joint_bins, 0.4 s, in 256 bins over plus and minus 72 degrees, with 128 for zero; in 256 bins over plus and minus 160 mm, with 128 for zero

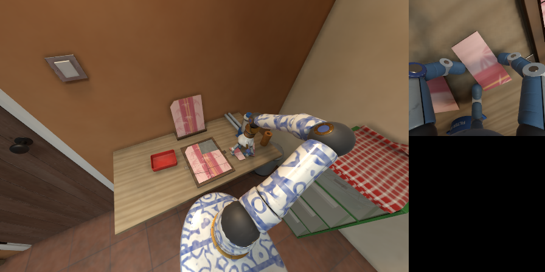R joints 81 54 59 106 -46 56 -34, 416 -241 808, -1 16 -99, 84 53 8, 52, tips 0 -28 132, 39 23 147, -25 15 133. Torso joints 474. Base. Camera 15 126 1498, 64 -22 -74, -32 -95 0

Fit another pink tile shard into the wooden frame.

129 127 129 128 129 129 128 68 128 129 127 128 128 128 128 128 128 128 128 128 128
